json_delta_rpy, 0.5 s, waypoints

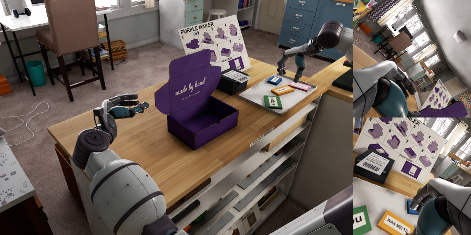R 607 -521 92, 2 0 -100, 97 -25 2, 63, tips 21 17 154, 30 100 155, 6 100 155. L 760 218 180, -5 -100 -5, -100 5 8, 40, tips 21 -28 153, 30 -88 154, 6 -88 154. Base. Camera 105 647 652, 61 -56 -57, -68 -74 0

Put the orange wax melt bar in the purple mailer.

{"right": {"position": {"x": 6.1, "y": 14.0, "z": -68.0}, "rotation": {"roll": -0.3, "pitch": 0.3, "yaw": -0.5}, "thumb": {"thumb_x": 0.1, "thumb_y": -0.3, "thumb_z": 0.0}, "index": {"index_x": 0.0, "index_y": 0.2, "index_z": 0.0}, "middle": {"middle_x": 0.0, "middle_y": 0.1, "middle_z": 0.0}}, "left": {"position": {"x": -0.3, "y": 0.0, "z": -0.8}, "thumb": {"thumb_x": 0.1, "thumb_y": 0.2, "thumb_z": 0.0}, "index": {"index_x": 0.0, "index_y": -0.2, "index_z": 0.0}, "middle": {"middle_x": 0.0, "middle_y": -0.1, "middle_z": 0.0}}, "base": {"forward": 0.0, "left": 0.2, "turn_left": 0.0}}
